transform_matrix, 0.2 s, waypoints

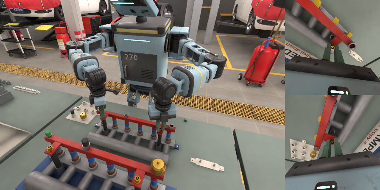R 530 -37 1000, 0 0 -100, 83 56 0, 12. L 533 263 999, 0 -1 -100, -45 89 -1, 12. Base. Camera 1019 340 1486, -80 -27 -54, -32 95 0
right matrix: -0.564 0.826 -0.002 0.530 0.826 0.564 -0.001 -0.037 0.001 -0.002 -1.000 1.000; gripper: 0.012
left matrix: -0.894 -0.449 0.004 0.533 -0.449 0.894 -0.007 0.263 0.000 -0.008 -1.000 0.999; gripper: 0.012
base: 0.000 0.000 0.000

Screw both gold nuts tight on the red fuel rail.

right matrix: -0.085 0.996 0.006 0.530 0.996 0.085 -0.002 -0.037 -0.003 0.006 -1.000 1.000; gripper: 0.000
left matrix: -0.998 0.058 0.011 0.533 0.058 0.998 -0.003 0.263 -0.011 -0.002 -1.000 0.999; gripper: 0.001
